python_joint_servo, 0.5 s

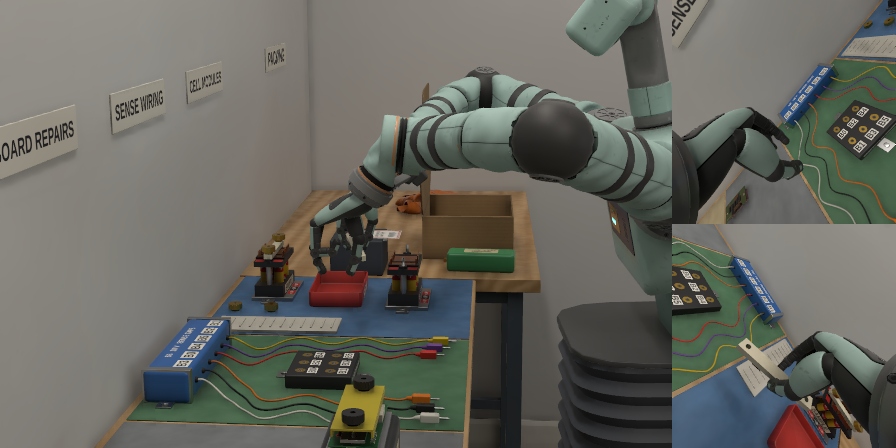R joints 102 74 -88 120 82 -67 85, 533 -169 150, 1 1 -100, 97 23 2, 6, tips 13 26 104, 13 54 105, 5 36 60. L joints 110 78 -89 116 94 -70 79, 543 197 201, 0 0 -100, -99 17 0, 16, tips 12 -19 104, 13 -59 105, 5 -36 62. Torso joints 187. Base. Camera 437 1718 588, 7 -98 -21, -100 -6 -2
right.servo_j([1.784, 1.292, -1.532, 2.088, 1.433, -1.166, 1.480])
right.gripper.move(0.006)
right.move_thumb(0.013, 0.026, 0.104)
right.move_index(0.013, 0.054, 0.105)
right.move_middle(0.005, 0.036, 0.060)
left.servo_j([1.920, 1.367, -1.560, 2.028, 1.637, -1.218, 1.385])
left.gripper.move(0.016)
left.move_thumb(0.012, -0.019, 0.104)
left.move_index(0.013, -0.059, 0.105)
left.move_middle(0.005, -0.036, 0.062)
torso.move(0.187)
base.move(0.000, 0.000, 0.000)

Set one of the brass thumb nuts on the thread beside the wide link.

right.servo_j([1.783, 1.294, -1.532, 2.089, 1.432, -1.164, 1.478])
right.gripper.move(0.010)
right.move_thumb(0.013, 0.023, 0.104)
right.move_index(0.013, 0.055, 0.105)
right.move_middle(0.005, 0.036, 0.061)
left.servo_j([1.922, 1.365, -1.560, 2.029, 1.637, -1.220, 1.388])
left.move_thumb(0.013, -0.020, 0.104)
left.move_index(0.013, -0.058, 0.105)
base.move(0.000, 0.000, 0.179)
